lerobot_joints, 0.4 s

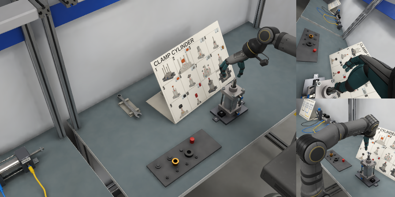R joints -21 -3 -16 97 26 59 -47, 458 110 242, 0 0 -100, 71 70 0, 43, tips 13 11 105, 20 67 106, 6 67 105. Torso joints 511. Base. Camera -191 990 1220, 56 -40 -72, -61 -79 -3
{"j1.pos": -21.2, "j2.pos": -3.1, "j3.pos": -16.1, "j4.pos": 96.6, "j5.pos": 25.5, "j6.pos": 59.0, "j7.pos": -47.5, "grip.pos": 54, "thumb_x.pos": 12.9, "thumb_y.pos": 11.3, "thumb_z.pos": 104.9, "index_x.pos": 19.8, "index_y.pos": 67.4, "index_z.pos": 105.7, "middle_x.pos": 5.5, "middle_y.pos": 67.1, "middle_z.pos": 105.4, "t1.pos": 510.9, "forward.pos": 0.0, "left.pos": 0.0, "turn_left.pos": 0.0}

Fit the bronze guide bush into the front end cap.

{"j1.pos": -27.2, "j2.pos": -7.9, "j3.pos": -6.3, "j4.pos": 105.9, "j5.pos": 18.9, "j6.pos": 49.3, "j7.pos": -33.8, "grip.pos": 40, "thumb_x.pos": 12.3, "thumb_y.pos": 13.7, "thumb_z.pos": 104.5, "index_x.pos": 20.3, "index_y.pos": 64.9, "index_z.pos": 105.3, "middle_x.pos": 5.5, "middle_y.pos": 64.5, "middle_z.pos": 105.4, "t1.pos": 510.9, "forward.pos": -0.1, "left.pos": -0.2, "turn_left.pos": 0.0}
